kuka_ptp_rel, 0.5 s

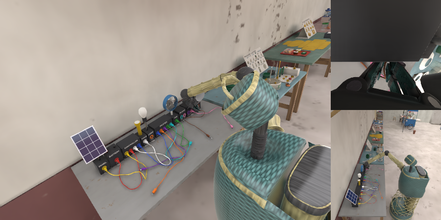R joints 118 46 40 84 -92 -80 33, 827 -537 52, -2 -48 -88, 0 -88 48, 12. Torso joints 547. Base. Camera -153 532 976, 68 -51 -52, -66 -74 -14

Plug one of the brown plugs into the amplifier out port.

PTP_REL {A1 0.05, A2 0.00, A3 -0.02, A4 0.01, A5 0.10, A6 -0.14, A7 0.02}
GRIP(26.6)
